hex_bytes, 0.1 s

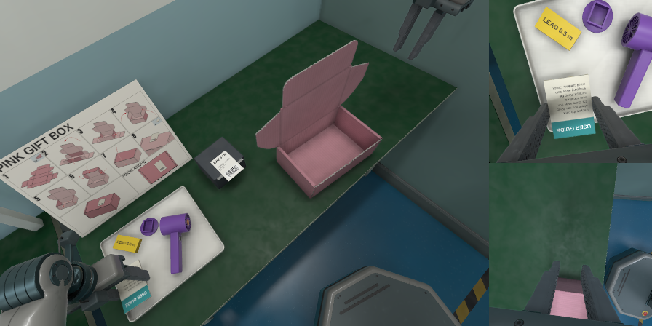R 377 439 555, 0 100 0, 56 0 -83, 35. L -361 619 11, 1 100 0, 85 0 53, 70. Base. Camera 1441, -10 87 48, 99 12 0

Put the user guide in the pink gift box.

800800800800800800B997F78CC6FE800800800796800800800
